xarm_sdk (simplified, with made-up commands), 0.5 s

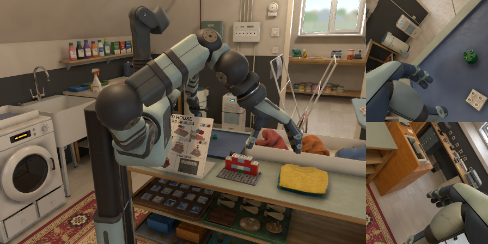R 435 -355 442, 0 0 -100, 100 0 0, 81, tips 13 -10 103, 18 89 104, 3 90 105, -11 90 102. L 193 731 123, -1 -1 -100, -17 -99 1, 44, tips 13 -11 105, 20 -67 105, 5 -67 105, -8 -34 56. Base. Camera 311 -975 701, -12 94 -31, 99 12 -2
right.set_servo_cartesian([435.1, -355.2, 441.8, -179.9, 0.0, 90.0])
right.set_gripper_position(850)
right.move_thumb(12.6, -10.4, 103.3)
right.move_index(17.7, 89.0, 104.3)
right.move_middle(3.3, 89.6, 105.3)
right.move_ring(-10.5, 89.9, 102.2)
left.set_servo_cartesian([193.0, 730.7, 122.8, 179.6, 0.4, -9.7])
left.set_gripper_position(460)
left.move_thumb(12.9, -11.1, 104.6)
left.move_index(19.8, -67.3, 105.3)
left.move_middle(5.1, -67.4, 104.9)
left.move_ring(-8.3, -33.9, 55.7)
base.move(0.0, 0.0, 0.0)

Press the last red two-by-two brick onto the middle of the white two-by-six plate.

right.set_servo_cartesian([434.9, -354.9, 441.9, -179.8, 0.0, 90.0])
left.set_servo_cartesian([104.7, 790.7, 83.2, 179.4, 0.8, -6.9])
left.set_gripper_position(464)
left.move_thumb(13.0, -10.6, 104.6)
left.move_index(19.8, -67.5, 105.3)
left.move_middle(5.9, -67.7, 105.4)
left.move_ring(-8.3, -33.1, 55.2)
base.move(-0.1, 0.0, 0.0)
